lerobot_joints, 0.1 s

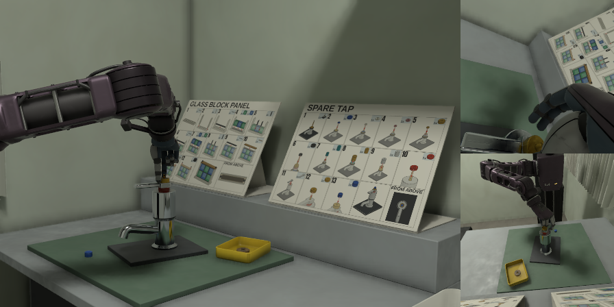R joints 108 40 -109 95 101 -45 4, 551 -75 999, 0 0 -100, 66 75 0, 36, tips 13 14 105, 20 63 106, 5 63 105, -8 33 55, -18 32 50. Torso joints 622. Camera -186 -1143 1202, 67 74 -11, 74 -67 1
{"j1.pos": 108.5, "j2.pos": 40.2, "j3.pos": -108.8, "j4.pos": 95.1, "j5.pos": 101.0, "j6.pos": -45.4, "j7.pos": 3.7, "grip.pos": 44, "thumb_x.pos": 13.1, "thumb_y.pos": 14.3, "thumb_z.pos": 104.8, "index_x.pos": 20.2, "index_y.pos": 62.8, "index_z.pos": 105.5, "middle_x.pos": 5.3, "middle_y.pos": 62.6, "middle_z.pos": 105.2, "ring_x.pos": -8.0, "ring_y.pos": 33.3, "ring_z.pos": 55.1, "little_x.pos": -18.0, "little_y.pos": 32.4, "little_z.pos": 49.6, "t1.pos": 622.4}

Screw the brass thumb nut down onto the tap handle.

{"j1.pos": 107.7, "j2.pos": 41.3, "j3.pos": -107.9, "j4.pos": 93.5, "j5.pos": 102.7, "j6.pos": -46.4, "j7.pos": 0.2, "grip.pos": 43, "thumb_x.pos": 12.9, "thumb_y.pos": 15.5, "thumb_z.pos": 104.8, "index_x.pos": 20.2, "index_y.pos": 62.8, "index_z.pos": 105.5, "middle_x.pos": 5.2, "middle_y.pos": 62.9, "middle_z.pos": 105.2, "ring_x.pos": -8.0, "ring_y.pos": 33.5, "ring_z.pos": 54.5, "little_x.pos": -17.5, "little_y.pos": 32.5, "little_z.pos": 49.0, "t1.pos": 622.4}
